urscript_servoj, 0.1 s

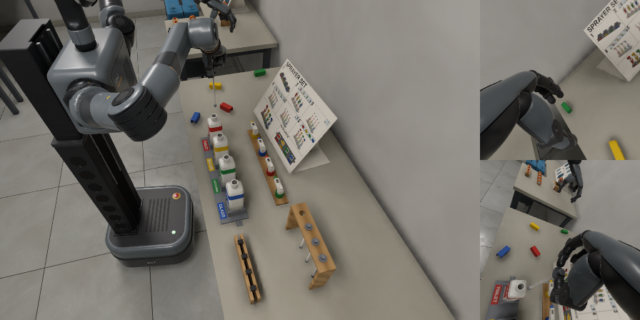R joints 104 70 -75 131 110 -52 12, 427 26 1137, 0 -2 -100, 29 96 -2, 8, tips 17 28 108, 25 61 109, 6 45 64, -14 42 56. L joints 70 128 -74 125 101 -44 18, 473 472 1081, 0 0 -100, -100 0 0, 68, tips 17 -4 124, 27 -89 125, 6 -89 125, -13 -41 66. Torso joints 645. Base. Camera 450 -871 1720, 5 64 -76, 100 -8 0
servoj([1.8183, 1.2213, -1.3015, 2.2783, 1.9144, -0.8999, 0.2089]) # right
rq_move(233) # right
set_thumb([0.017, 0.028, 0.108]) # right
set_index([0.025, 0.061, 0.109]) # right
set_middle([0.006, 0.045, 0.064]) # right
set_ring([-0.014, 0.042, 0.056]) # right
servoj([1.2208, 2.2408, -1.2912, 2.1898, 1.7546, -0.7657, 0.3092]) # left
rq_move(74) # left
set_thumb([0.017, -0.004, 0.124]) # left
set_index([0.027, -0.089, 0.125]) # left
set_middle([0.006, -0.089, 0.125]) # left
set_ring([-0.013, -0.041, 0.066]) # left
set_torso([0.645])
set_base([0.000, 0.000, 0.0000])

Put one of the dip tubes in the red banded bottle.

servoj([1.7681, 1.1817, -1.3491, 2.3211, 1.8027, -0.8273, 0.2419]) # right
rq_move(255) # right
set_thumb([0.018, 0.034, 0.106]) # right
set_index([0.024, 0.054, 0.106]) # right
set_middle([0.006, 0.044, 0.064]) # right
set_ring([-0.013, 0.042, 0.057]) # right
servoj([1.2211, 2.2416, -1.2903, 2.1919, 1.7544, -0.7662, 0.3109]) # left
rq_move(73) # left
set_index([0.028, -0.089, 0.125]) # left
set_base([0.000, 0.000, -0.0002])
